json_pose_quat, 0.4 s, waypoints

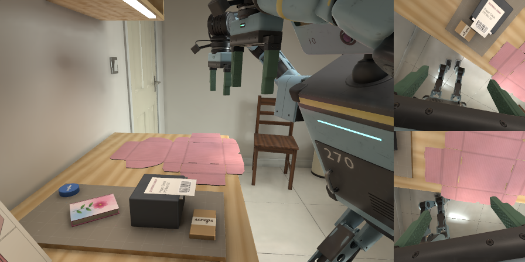R 352 -353 1130, 0 0 -100, 0 -100 0, 110. L 432 -13 1183, 0 0 -100, 0 -100 0, 110. Base. Camera 681 413 1228, -30 -91 -29, -95 31 1
{"right": {"position": [0.352, -0.353, 1.130], "rotation": [0.000, 1.000, 0.000, -0.001], "gripper": 0.110}, "left": {"position": [0.432, -0.013, 1.183], "rotation": [0.000, 1.000, 0.000, 0.000], "gripper": 0.110}, "base": [0.000, 0.000, 0.000]}

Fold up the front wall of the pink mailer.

{"right": {"position": [0.351, -0.354, 1.131], "rotation": [-0.001, 1.000, 0.000, -0.001]}, "base": [-0.030, -0.058, -0.070]}
